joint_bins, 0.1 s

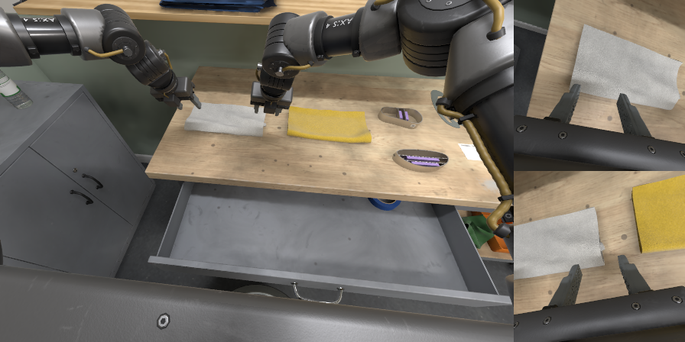R joints 110 -7 -126 73 -48 3 -5, 672 30 282, 46 12 -88, 4 -99 -11, 56. L joints 107 38 -117 91 -52 -4 -35, 675 289 280, 45 -11 -88, 0 -99 13, 56. Torso joints 775. Base. Head 6 54. Camera 122 8 714, 58 6 -81, 10 -100 0

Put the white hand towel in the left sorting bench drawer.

115 125 134 112 128 118 119 130 120 129 127 120 141 124 120 131 128 128 128 128 128 128
